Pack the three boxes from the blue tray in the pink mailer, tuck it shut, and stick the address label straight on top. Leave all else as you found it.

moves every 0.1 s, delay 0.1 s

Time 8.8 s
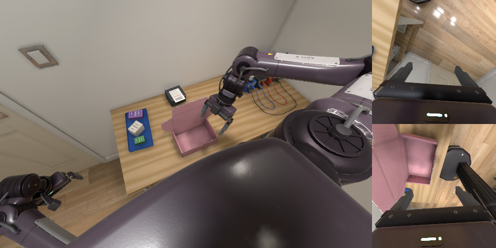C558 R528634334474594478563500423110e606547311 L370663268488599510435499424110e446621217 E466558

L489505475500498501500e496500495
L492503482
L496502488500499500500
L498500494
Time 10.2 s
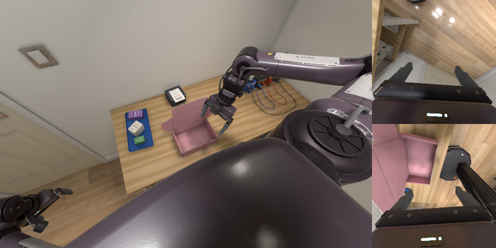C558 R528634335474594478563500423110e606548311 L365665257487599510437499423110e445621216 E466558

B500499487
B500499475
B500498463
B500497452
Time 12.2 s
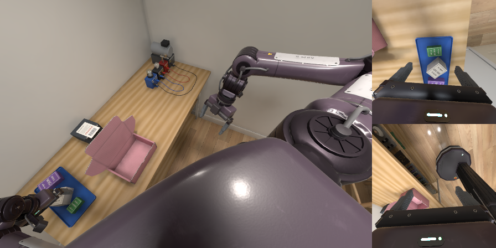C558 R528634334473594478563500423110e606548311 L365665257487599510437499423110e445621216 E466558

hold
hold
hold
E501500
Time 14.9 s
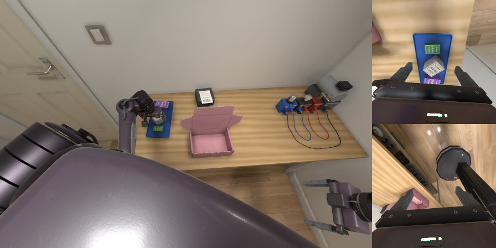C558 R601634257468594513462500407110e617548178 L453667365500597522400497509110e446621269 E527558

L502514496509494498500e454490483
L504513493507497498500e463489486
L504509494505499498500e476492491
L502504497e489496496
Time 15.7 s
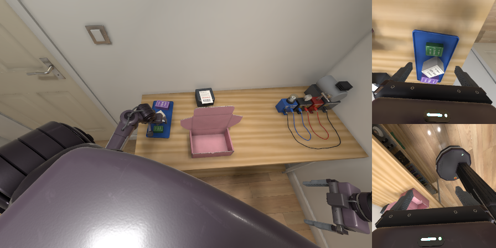C558 R601634257468594513462500407110e618548178 L455674363500593536400500500110e425617261 E527558

L499505499497500500500
L499512500492500499500
L500518501489500499497
L502522501488501500500
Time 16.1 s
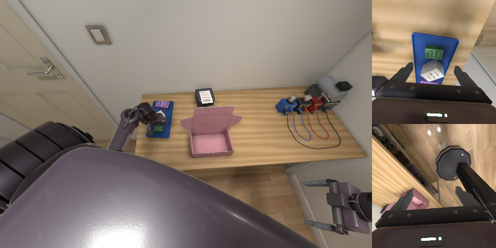C558 R601634258468594513462500407110e618548178 L455679364500596527400500500104e432619266 E527558

L501524500492501500497
L499524499497500500500
L498524499499500500497
L499523499
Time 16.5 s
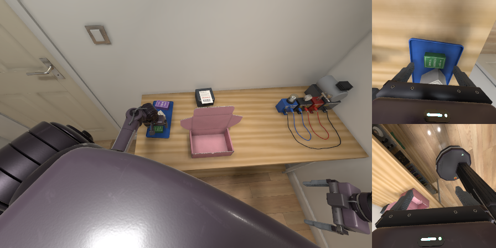C558 R601634257468594513462500407110e617548178 L455690363500598519400500501098e432619271 E527558

L499517500500500500497
L500509500
L500503499501500500497
hold
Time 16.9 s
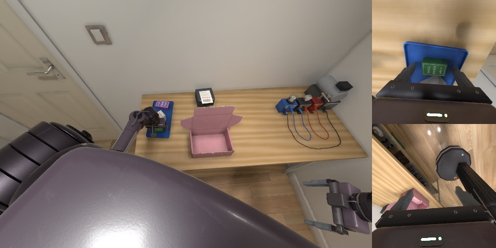C558 R601634257468594513462500407110e617548178 L455695363500598519400500501092e430618272 E527558

L499499499500500499497
hold
L499500500500500500497
hold
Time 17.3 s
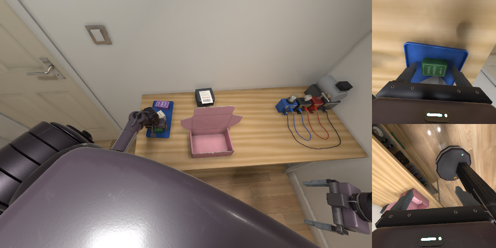C558 R601634257468594513462500407110e618548178 L455695364501598519400501501086e430618272 E527558

L499499500500500500497
hold
L500500499500500500497
L500500499
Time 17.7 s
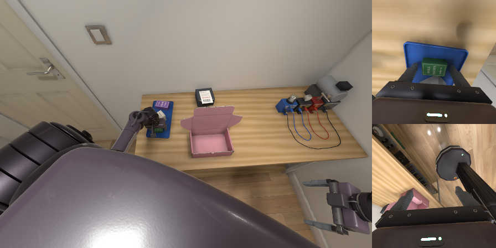C558 R601634257468594513462500407110e618548178 L455695364500598519400500501080e430618272 E527558

L499499500500500500497
L499499500
L499500499500500500497
L499498499
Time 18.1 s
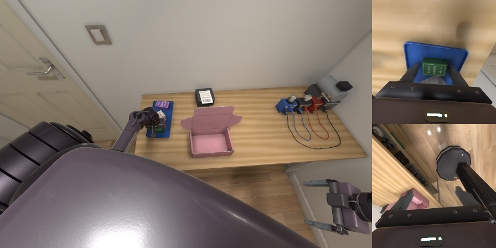C558 R601634257468594513462500407110e617548178 L455695364500598519400500501074e430618272 E527558

L500486499501500500497
L502472496
L509467486501499499497
L519468476502498499500
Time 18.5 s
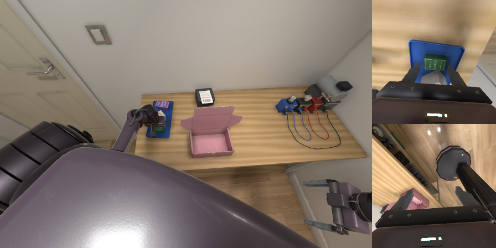C558 R601634257468594513462500407110e618548178 L456687362500598520400500501068e432619269 E527558

L526471470502499499497
L530474469501499499500
L534478470500499500497
L536482472500499500500
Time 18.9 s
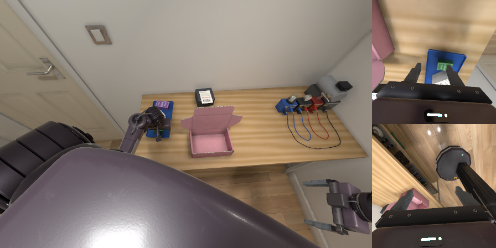C558 R601634258468594513462500407110e617548178 L468674350501597522400502498062e436620258 E527558

L538486473499499500497
L540488475498499500500
L543490478498499499497
L545494481499499499500
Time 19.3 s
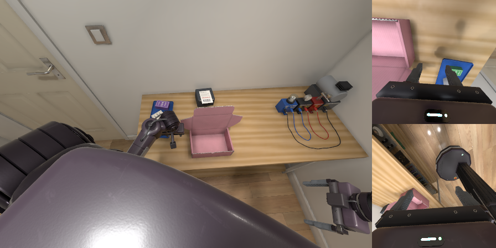C558 R601634258468594513462500407110e618548178 L486668338501598521400501497056e435619254 E527558

L547497484499499500497
L547500486498499500500
L547505489498499500497
L546510493499499500500
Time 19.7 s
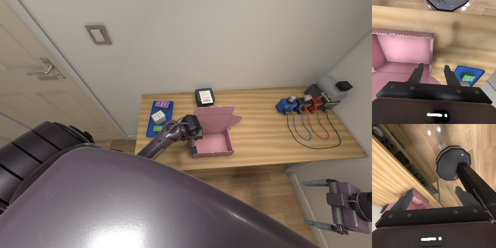C558 R601634258468594513462500407110e617548178 L507668331500598519400501495050e437620264 E527558

L538513496500499500497
L529514498
L515509499500500499497
L504503499
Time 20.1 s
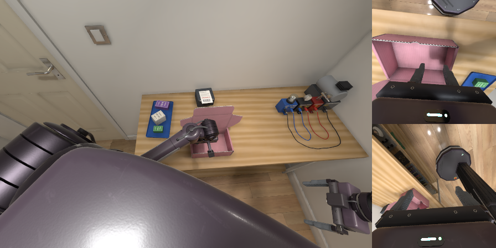C558 R600634257468594513462500407110e617548178 L523674330499598519400500493044e445621276 E527558

L499500499500500499497
hold
L499499500500500500497
hold
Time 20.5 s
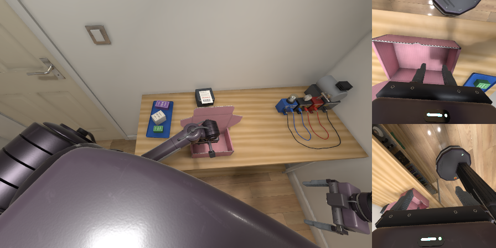C558 R600634257468594513462500407110e617548178 L523674330499598519400501493038e445621276 E527558

L499500500500500500497
hold
L498499500500500500497
hold
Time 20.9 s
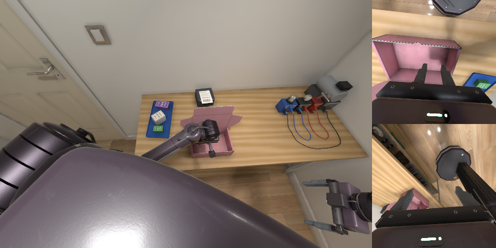C558 R600634257468594513462500407110e617548178 L523674330499598519400500493032e445621276 E527558

L499499499500500500497
hold
L499500500500500500497
hold
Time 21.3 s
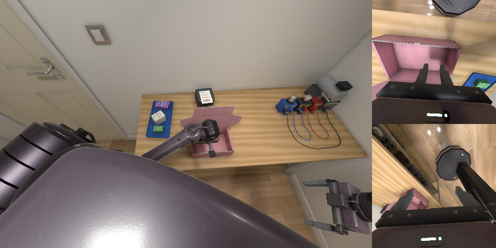C558 R600634257468594513462500407110e617548178 L523674330499598518400500493026e445621276 E527558

L499499499500500499497
L499499499
L499499500500500500497
hold
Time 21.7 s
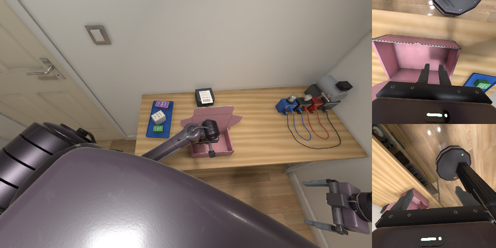C558 R600634257468594513462500407110e617548178 L523674330499598518400500493020e445621276 E527558

L499500499500500500497
hold
L498500500500500500497
L498499500
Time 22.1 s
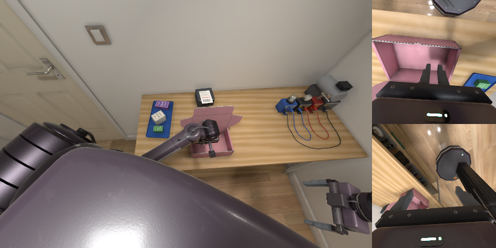C558 R600634257468594513462500407110e617548178 L523674330499598518400500493014e445621276 E527558

L499499500500500500497
hold
L499499499501500500497
hold
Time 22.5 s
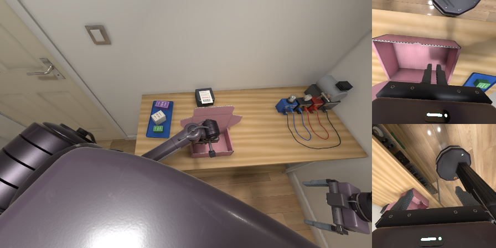C558 R600634257468594513462500407110e617548178 L523674330499598518400500493006e445621276 E527558

L498500500500500499497
hold
L494499500500500500540
L480498502501500499540
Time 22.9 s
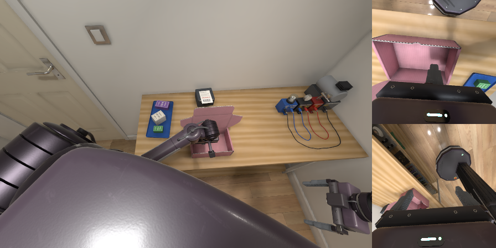C558 R600634257468594513462500407110e617548178 L523674330499598519400501493000e445621276 E527558

L465498504501501499540
L455497506502501498540
L450496509502500498540
L450496511502500498540e484497476
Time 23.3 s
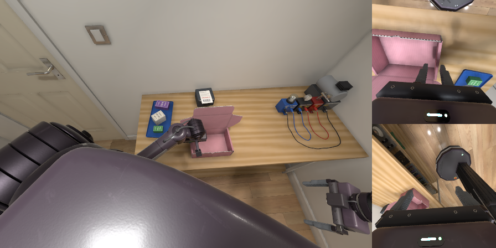C558 R600634257468594513462500407110e617548178 L507673332502598521400503494038e436620269 E527558

L452496514502501498531e492498477
L453496518e501499477
L453496520501500499500e511500480
L454497523501501499500
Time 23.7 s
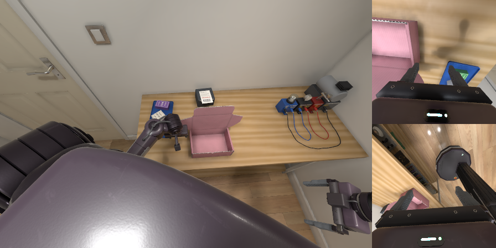C558 R601634258468594513462500407110e617548178 L486671340505597523400506495076e432619257 E527558

L456498527
L459500530499501501500
L462505532498502502500
L465512534497502503500
